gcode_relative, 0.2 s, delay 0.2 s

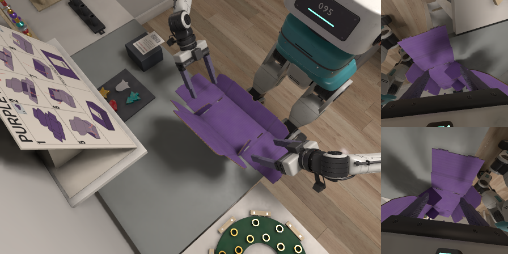R 475 -162 879, 7 62 -78, -99 -5 -13, 100. L 479 171 880, 6 -62 -78, 99 -7 13, 99. Base. Camera 880 244 1767, -26 -32 -91, -76 64 0

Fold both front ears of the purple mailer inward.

T1 G91 G1 X-50.0 Y1.3 Z0.5 A-12.9 B-3.1 C1.3 S51.2
T2 G91 G1 X-50.6 Y-0.3 Z0.1 A12.7 B-3.4 C-1.2 S52.0
